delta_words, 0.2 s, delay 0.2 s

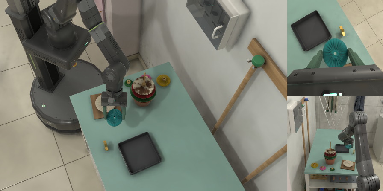R -63 1304 627, 0 89 -45, -100 0 1, 70. Base. Camera 1454, 5 87 49, 100 -5 0

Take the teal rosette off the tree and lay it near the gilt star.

R left 2 down 99 near 4 tipaway 0 close 1 B500500500
